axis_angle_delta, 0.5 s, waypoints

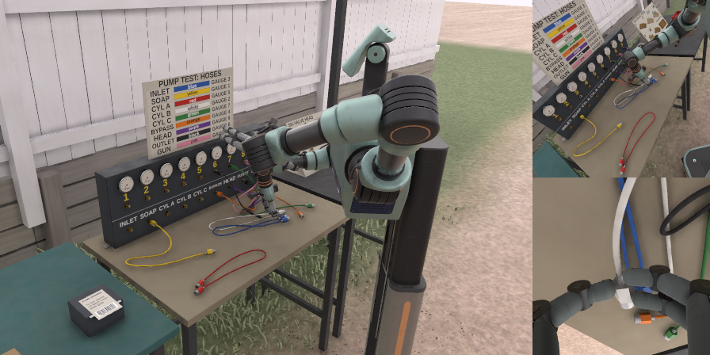R 304 -451 59, -21 -13 -97, 33 -94 5, 10, tips 0 -14 130, 12 9 131, -12 17 129. L 351 98 554, 4 -94 -34, -91 11 -40, 126, tips 0 102 126, 12 -103 129, -12 -103 129. Base. Camera 329 1204 981, 0 -91 -42, -100 -2 3

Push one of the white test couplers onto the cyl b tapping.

right position: 7.7 0.5 3.5; rotation: 0.03 0.01 1.00 41.9; gripper: 0.0; thumb: 0.0 1.4 -1.0; index: 0.0 -1.2 -0.7; middle: 0.0 -1.0 -0.4
left position: 0.0 0.1 0.0; thumb: 0.0 0.0 0.0; index: 0.0 0.0 0.0; middle: 0.0 0.0 0.0
base: 0.0 0.0 0.0
